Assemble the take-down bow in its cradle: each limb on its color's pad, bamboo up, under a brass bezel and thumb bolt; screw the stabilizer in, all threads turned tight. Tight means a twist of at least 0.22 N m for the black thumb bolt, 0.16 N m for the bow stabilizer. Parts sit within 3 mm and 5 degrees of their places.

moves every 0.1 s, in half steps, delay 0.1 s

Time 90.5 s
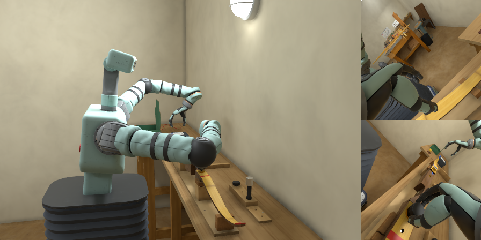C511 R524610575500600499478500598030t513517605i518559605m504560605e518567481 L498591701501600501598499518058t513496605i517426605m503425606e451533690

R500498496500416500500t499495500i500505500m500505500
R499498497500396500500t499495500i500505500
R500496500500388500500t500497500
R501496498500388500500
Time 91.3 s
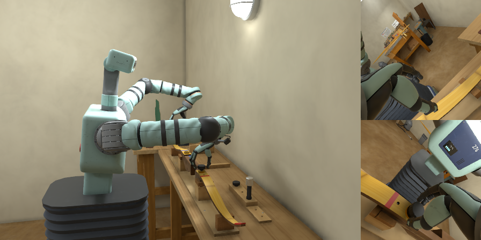C511 R524610575499600501404500471040t513513605i518565605m504566605e523553517 L498591701501600501598499518058t513496605i517426605m503425606e451533691

R499496497499388497500
R501496498499386497500
R501496498499388497500
R500496496499388497500
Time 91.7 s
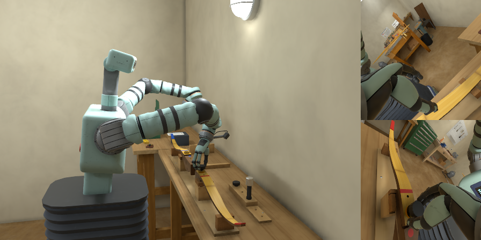C511 R525610575499600501449500414040t513513605i518566605m504566605e520543529 L498591701501600501598499518058t513496605i517426605m503425606e451533690

R500496496499386497500
R499496497498386499500
R501496498500388500500
R498496499500388500500e492466476
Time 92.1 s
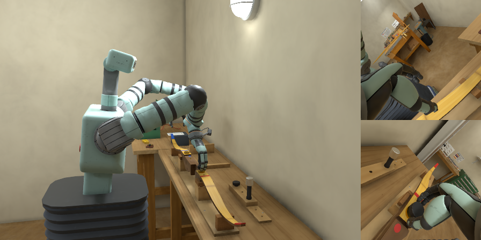C511 R525610575500600500532500405040t513513605i518566605m504566605e514532534 L498591701501600501598499518058t513496605i517426605m503425606e451533690

R498496499500388500500
R498498499500388500500
R497498497502390501500
R496496499502390501500
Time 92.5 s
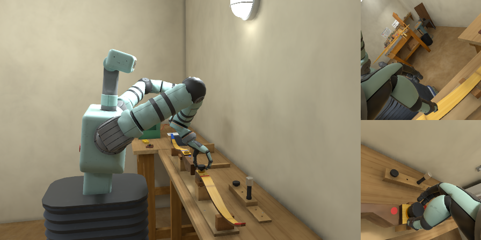C511 R525610575500600499593500463040t513513605i518566605m504566605e513524526 L498591701501600500598499518058t513496605i517426605m503425606e451533690

R496496499502390501500
R497498497502390501500
R499498497501390503500
R500498496501392503500
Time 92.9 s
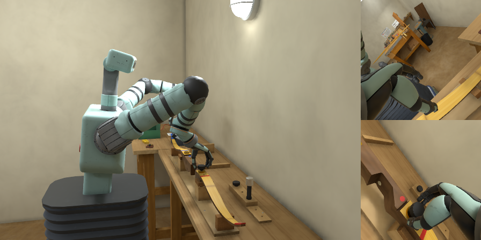C511 R524610576500600499589500545040t513513605i518566605m504566605e514523507 L498591701501600500598499518058t513496605i517426605m503425606e451533690

R500496496502412501500
R500496496504440501500
R501496498503470503500
R502498501501492503500
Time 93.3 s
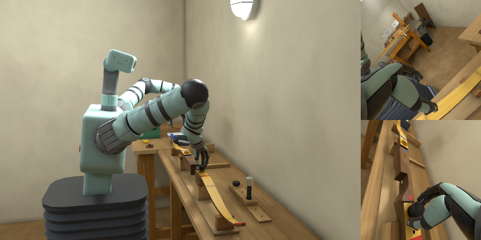C511 R524610575501600500549500587040t513513605i518566605m504566605e512524494 L498591701501600501598499518058t513496605i517426605m503425606e451533690

hold
R499498497
Rt500503500i500497500m500498500
Rt500506500i500495500m500492500
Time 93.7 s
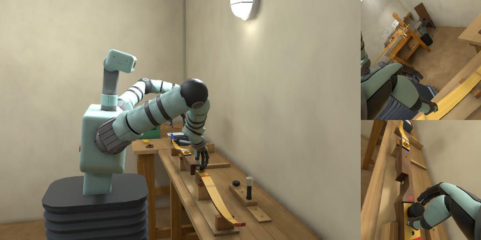C511 R524610575500600500548500588040t513513605i518566605m504566605e512524494 L498591701501600501598499518058t513496605i517426605m503425606e451533690

Rm500495500
Rt500505500i500495500m500495500
Rt500502500i500495500m499500500
Ri499500500
R499498497500502500500t500509498i499497499m500498499
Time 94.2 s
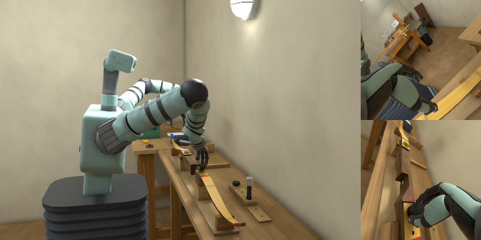C511 R524610575500600500548500588030t513517605i518559605m503561605e512524494 L498591701501600501598499518058t513496605i517426605m503425606e451533690

R499498497500508500500t501516496i499493498m501495499
R499498497501518498500t501510498i500495499m501497499
R501498498501538498500t501510498i500494499m500497499
R500498500500558500500t501512497i500493498m500496499
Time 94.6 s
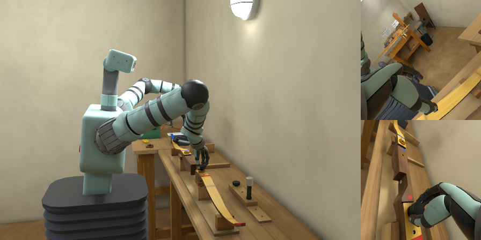C511 R524610575500600500557500582027t513519604i518559605m504560605e513525494 L498591701501600501598499518058t513496605i517426605m503425606e451533690

R500498500500584500500t501513497i499492498m500495499
R501496498500606500500t501514496e504484588
R499496497501616498500t502516496i499491498
R499496497499616497500t502518495i500489497m500494498
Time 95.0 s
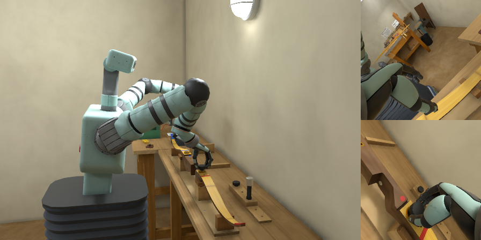C511 R525610576499600500596501528027t513520604i518559605m503560605e514524505 L498591701501600501598499518058t513496605i517426605m503425606e451533690

R500496496498618499500t502519494
R500496496498616499500t502520494i499487497m500492498
R500496496498616499500
R498496495498616499500
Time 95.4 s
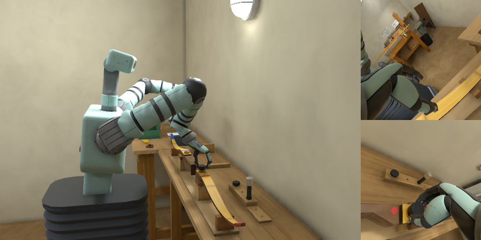C511 R525610575500600500582500443026t513520604i518558605m503559605e514525525 L498591701501600501598499518058t513496605i517426605m503425606e451533690

R496498494498616499500
R496498494501614498500e514548525
R495498496501614498500
R495498496500614500500
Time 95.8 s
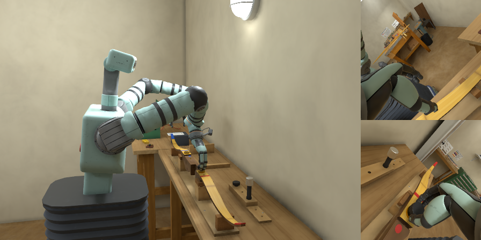C511 R525610575500600500508500400026t513520604i518558605m503559605e515533533 L498591701501600501598499518058t513496605i517426605m503425606e451533690

R497498497500614500500
R497498497500614500500
R495498496500616500500
R494498498501614498500e526572424
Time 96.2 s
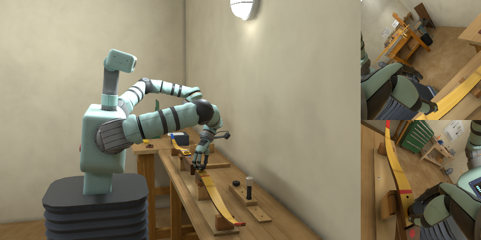C511 R525610575500600500421500439026t514520604i518558605m503559605e521547525 L498591701501600501598499518058t513496605i517426605m503425606e451533690

R494498498501614498500
R495498496500610500500
R494498498500584500500
R496498499502556501500
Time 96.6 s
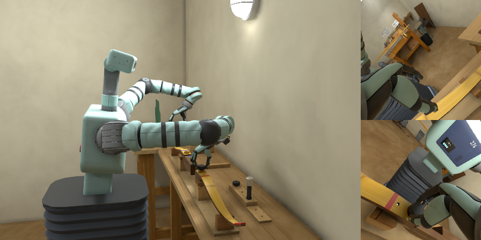C511 R524610575500600499401500512026t513519604i518558605m503558605e524560507 L498591701501600501598499518058t513496605i517426605m503425606e451533691

R496496499502542501500
R496496499500538500500
R496498499500538500500
R496498499500538500500
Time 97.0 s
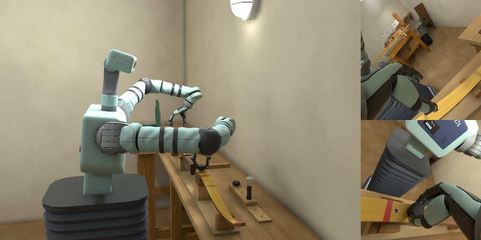C511 R524610575500600500409500542026t513519604i518558605m503558605e523565499 L498591701501600501598499518058t513496605i517426605m503425606e451533691

R496498499501538498500
R496496499501538498500
R496498499500538500500
R498498499500538500500
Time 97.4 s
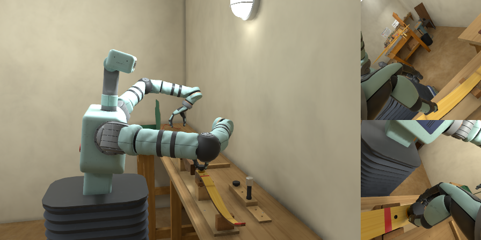C511 R524610575500600500423501564026t513519604i518558605m503558605e522567494 L498591701501600501598499518058t513496605i517426605m503425606e451533691

R498498499500538500500
R498498499502540501500
R498498499500556500500
R498498499500572500500t501521494
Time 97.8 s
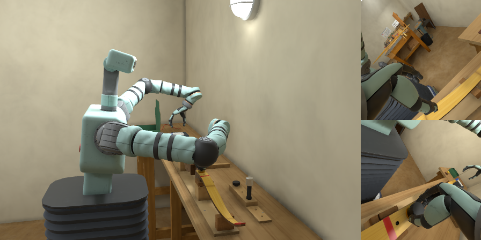C511 R524610575500600500447500585026t513519604i518558605m503558605e520569488 L498591701501600501598499518058t513496605i517426605m503425606e451533690

R498498499500566500500
R498498499500550500500
R498498499500528500500
hold
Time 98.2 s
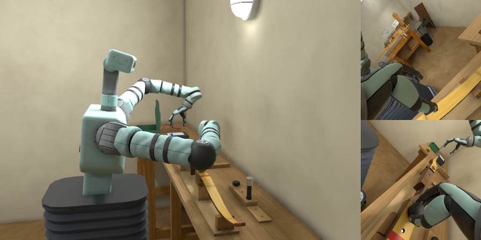C511 R524610575500600500487500599026t512519604i518558605m503559605e518570481 L498591701501600501598499518058t513496605i517426605m503425606e451533690

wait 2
Rt501511498i500494499m501497499
R498498499500498500500t500499500i500499500m500499500
R498498499500492500500i500501500m500501500
R497498497500482500500t500499500i500502500m500502500
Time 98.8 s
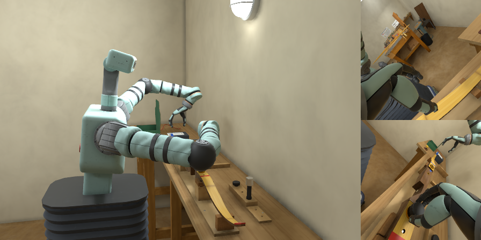C511 R524610575500600500488500599027t512518605i518558606m503559605e518570480 L498591701501600501598499518058t513496605i517426605m503425606e451533690

R497498497500462500500t500499500i500502500m500503500
R499498497500440500500t500498500i500503500m500503500
R499498497500416500500t500495500i500506500m500505500
R499498497500398500500
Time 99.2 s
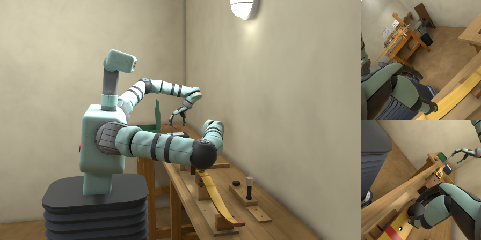C511 R524610575500600499453501589033t512516605i518562606m503563605e520569487 L498591701501600501598499518058t513496605i517426605m503425606e451533690

R499496497500390500500
R499496497500386500500t500499500m501501500
R499496497500386500500
R498494499498388499500
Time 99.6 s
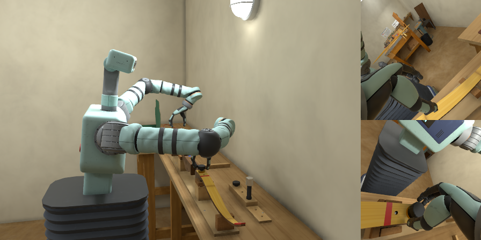C511 R524611575500600501403500525041t512512605i518566606m503566605e524560506 L498591701501600501598499518058t513496605i517426605m503425606e451533690

R499496497498388499500
R499496497499386497500
R499496497499388497500
R499496497499388497500
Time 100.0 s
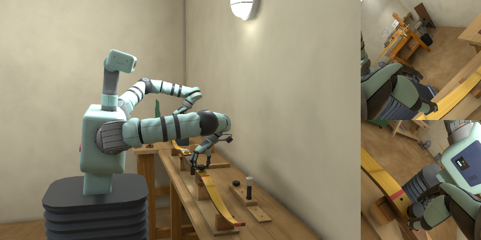C511 R524610575500600501418500443041t512512605i518566606m504566605e521547525 L498591701501600501598499518058t513496605i517426605m503425606e451533690

R501496496499386497500
R501496496499386497500
R499498497499386497500
R499498497499386497500
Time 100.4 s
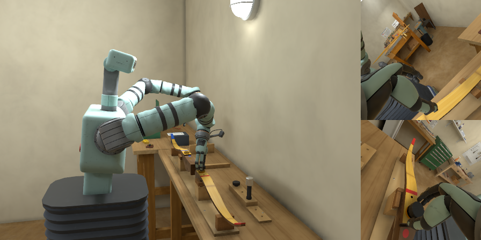C511 R525610575500600501489501401041t512512605i518566606m504566605e516535534 L498591701501600501598499518058t513496605i517426605m503425606e451533690

R501496498498388499500
R499496497500388500500e492466476
R498496499500388500500
R498498499500388500500
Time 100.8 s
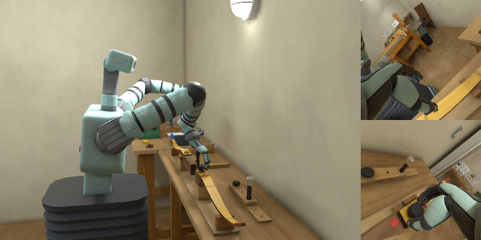C511 R525610575500600500560500420041t512512605i518566606m504566605e514528531 L498591701501600500598499518058t513496605i517426605m503425606e451533690

R496498499502390501500
R496496499502390501500
R497496497502390501500
R497498497502390501500
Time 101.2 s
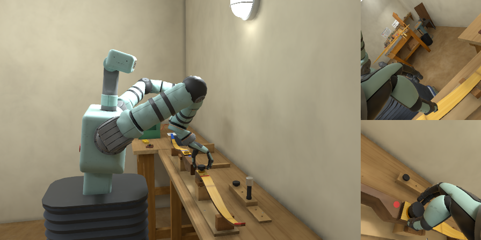C511 R525610576500600499600500494041t512512605i518566606m504566605e514523518 L498591701501600500598499518058t513496605i517426605m503425606e451533690

R497498497501390503500
R499498497501394503500
R501496496502412501500
R501496496504438501500
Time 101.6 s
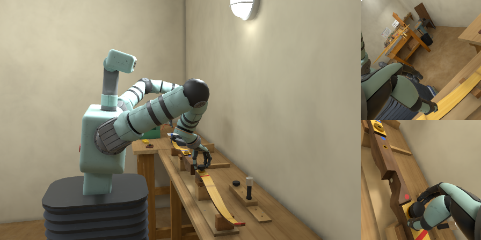C511 R524610575501600499565501576041t512512605i518566606m504566605e513525495 L498591701501600501598499518058t513496605i517426605m503425606e451533690

R501496498504468501500
hold
hold
hold
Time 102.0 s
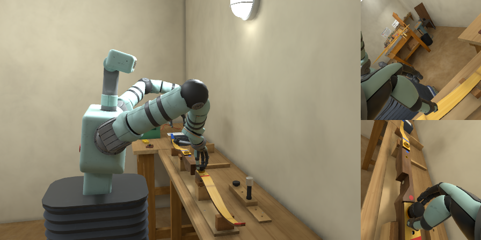C511 R524610575501600500547500588041t512512605i518566606m504566605e512524493 L498591701501600501598499518058t513496605i517426605m503425606e451533690

R499498497499502502500t501503500i500497500m500497500
Rt501506500i500494500m500495500
Rm500495500
Rt500505500i500494500m500495500
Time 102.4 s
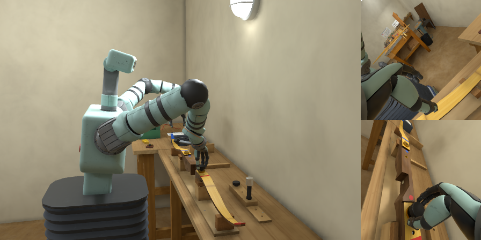C511 R524610575500600500548500588036t513515605i518563606m504563605e512524494 L498591701501600501598499518058t513496605i517426605m503425606e451533690

Rt500504500i500495500m500495500
R499498497500502500500t500501500i500498500m500499500
R499498497500510500500t500508498i499494498m500498499
R499498497500518500500t501516496i499490497m500496498
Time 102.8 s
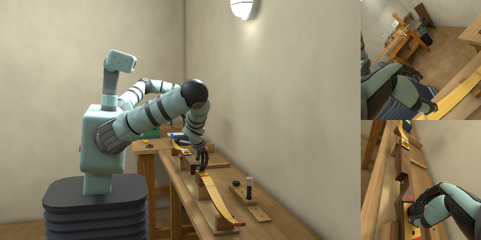C511 R524610576499600500551501586029t513518605i518559606m504560606e513525494 L498591701501600501598499518058t513496605i517426605m503425606e451533690

R499498497501536498500t502521494i499487496m500494498
R499498497501558498500m500494498
R499498497500586500500t502520494i499486496m500493498
R501496498500606500500
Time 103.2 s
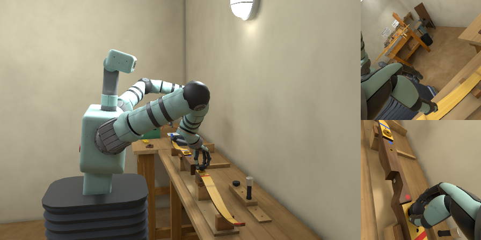C511 R524610575499600500576500565026t513520604i518559605m503559605e514526496 L498591701501600501598499518058t513496605i517426605m503425606e451533690

R500496500499614497500e501486608
R499496497499618497500
R499496497498618499500
R500496496498616499500
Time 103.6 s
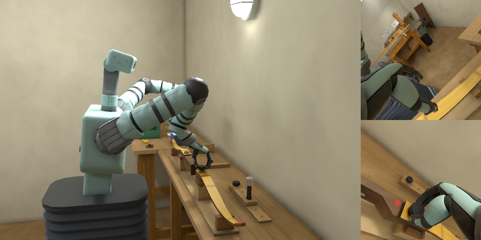C511 R525610576499600500596501473026t512519604i518558605m503559605e514525521 L498591701501600501598499518058t513496605i517426605m503425606e451533690

R498496495498616499500
R498498495500616500500
R498496495500616500500
R497496497498616499500
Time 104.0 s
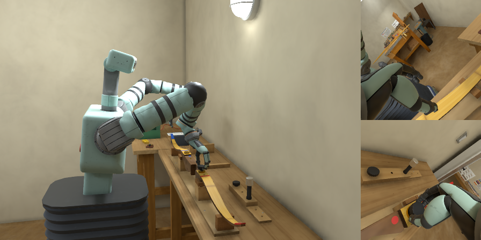C511 R525610575499600500539501408026t513519604i518558605m503559605e515531532 L498591701501600501598499518058t513496605i517426605m503425606e451533690

R495498496498614499500
R495496496501614498500e523556492
R495496496501614498500
R497498497500614500500
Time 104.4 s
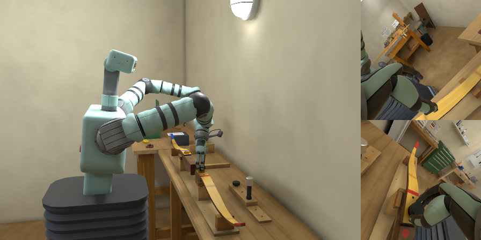C511 R525610575500600500464500407026t513520604i518559605m503559605e517539533 L498591701501600501598499518058t513496605i517426605m503425606e451533690

R496498499500614500500
R494498498500614500500
R495498496500614500500
R495498496500616500500
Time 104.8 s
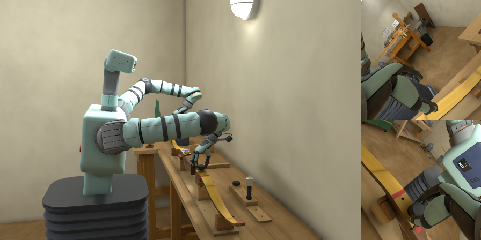C511 R525611575500600500402500478026t513519604i518558605m503559605e524555515 L498591701501600501598499518058t513496605i517426605m503425606e451533691

R494498498500616500500
R496498499500616500500
R496498499501616498500
R496498499501614498500
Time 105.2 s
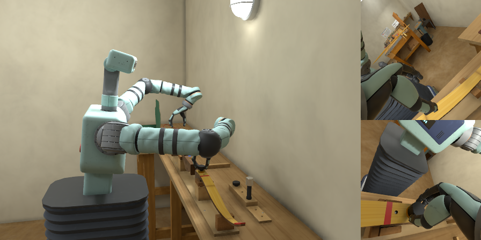C511 R524611575500600499421501562026t512519604i518558605m503559605e522567494 L498591701501600500598499518058t513496605i517426605m503425606e451533691

R496498499502604501500e477532428
R498498499503586499500
R498498499503566499500
R498498499503550499500
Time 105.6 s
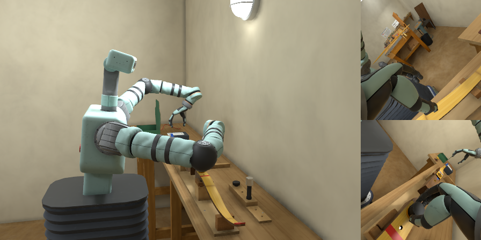C511 R524611575500600499472500596026t512520604i518558605m503559605e519571483 L498591701501600500598499518058t513496605i517426605m503425606e451533690

R498496499501528498500
hold
hold
hold
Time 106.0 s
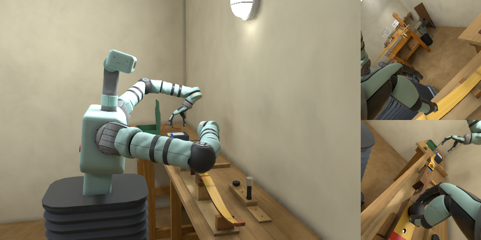C511 R524610575500600500489500599026t512520604i518558605m503559605e518571480 L498591701501600501598499518058t513496605i517426605m503425606e451533690

hold
Rt502515496i499489497m501494498
R496498499500498500500t501505499i500496499m500498499
R496498499500492500500t500499500i500501500m500501500
R497496497500482500500t500499500
R497498497500462500500t500499500i500502500m500502500
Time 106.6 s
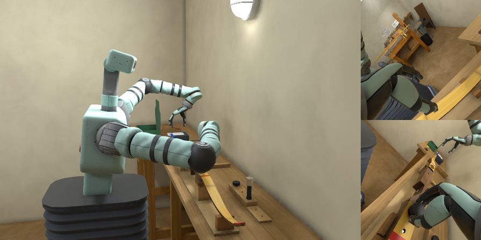C511 R524611575500600500486500599028t512518604i518559605m503559605e518571481 L498591701501600501598499518058t513496605i517426605m503425606e451533690

R499498497500440500500t500498500i500502500m500502500
R499498497500416500500t500495500i500506500m500506500
R499498497500398500500i500505500m500505500
R499496497500390500500
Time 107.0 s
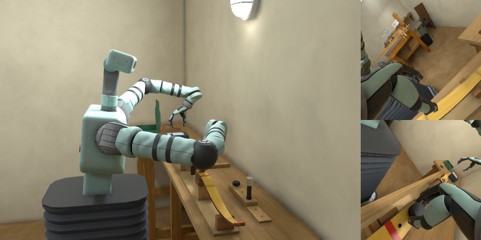C511 R524611575500600500446500584034t512516604i518563605m503563605e520570487 L498590701501600501598499518058t513496605i517426605m503425606e451533690

R499496497500386500500
R499496497500386500500m501500500
R499496497498388499500
R499496497498388499500
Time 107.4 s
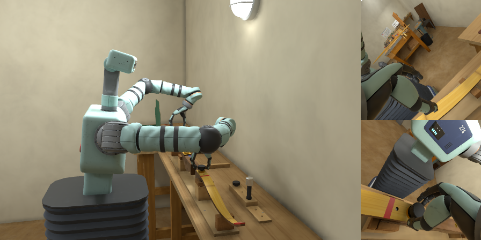C511 R524611575499600501401499515040t512513604i518566605m503566605e524561506 L498591701501600501598499518058t513496605i517426605m503425606e451533690

R501496498499386497500
R501496498499386497500
R501496498499386497500
R499496497499386497500
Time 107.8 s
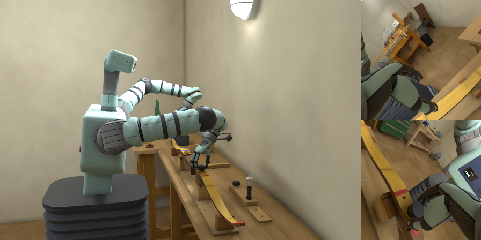C511 R525611575499600501424500435041t512512604i518566605m504566605e521548525 L498591701501600501598499518058t513496605i517426605m503425606e451533690

R500496496499388497500
R501496496501386498500
R501496498501386498500
R498496499501388498500
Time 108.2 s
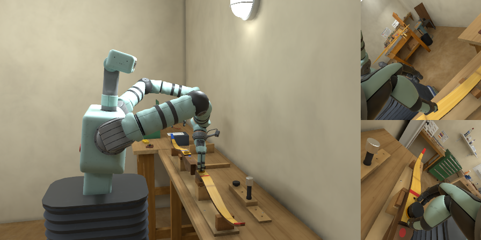C511 R525611575499600501511501401041t512512604i518566605m504566605e515533534 L498591701501600501598499518058t513496605i517426605m503425606e451533690

R498498499500388500500e494470478
R499496497500388500500
R499496497500390500500
R496496499500390500500
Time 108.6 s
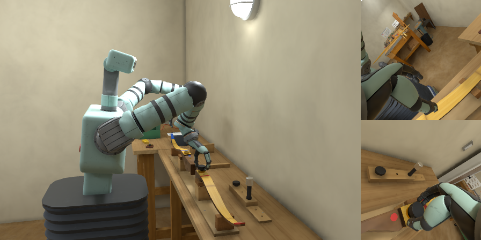C511 R525610575500600500582500443041t512512604i518566605m504566605e514525526 L498591701501600500598499518058t513496605i517426605m503425606e451533690

R496498499502388501500
R496498499502390501500
R497498497502390501500
R497498497501388503500
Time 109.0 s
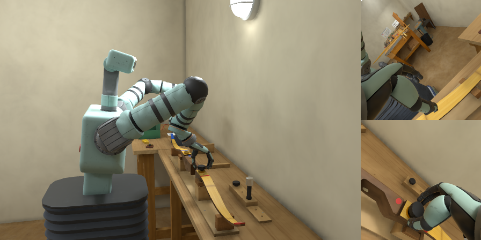C511 R524611576500600499597500525041t512512604i518566605m504566605e514524507 L498591701501600500598499518058t513496605i517426605m503425606e451533690

R500498496501394503500
R500498496504414501500
R501496498504438501500
R501496498501468503500
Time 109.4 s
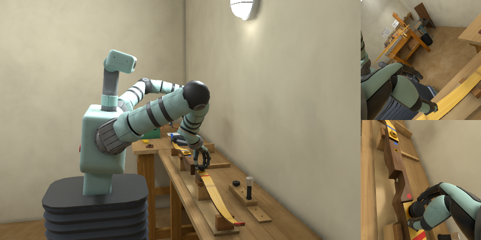C511 R524611575501600499555500583041t512512604i518566605m504566605e513525494 L498591701501600501598499518058t513496605i517426605m503425606e451533690

hold
R501498498502500501500
hold
hold
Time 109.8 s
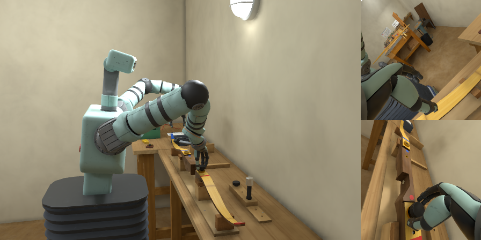C511 R524611576500600500547500588041t512512604i518566605m504566605e513525493 L498591701501600500598499518058t513496605i517426605m503425606e451533690

Rt500503500i500497500m500497500
Rt500505500i500495500m500495500
R498496499500502500500t500505500i500495500m500495500
Rt500504500i500495500m500495500
